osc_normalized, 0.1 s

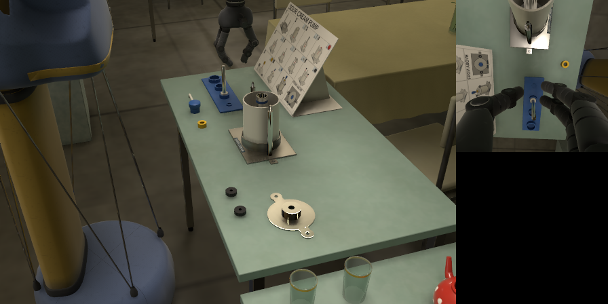R 562 44 208, -1 -1 -100, -99 -14 1, 31, tips 0 -27 177, 15 26 178, -15 26 178. Base. Camera 336 -1520 876, 10 83 -55, 99 -14 -3

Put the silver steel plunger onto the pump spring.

[-0.033, 0.139, -0.036, 0.000, 0.000, 0.000, 0.59, 0.000, 0.000, 0.000, 0.000, 0.000, 0.000, 0.000, 0.000, 0.000, 0.000, 0.000, 0.000]
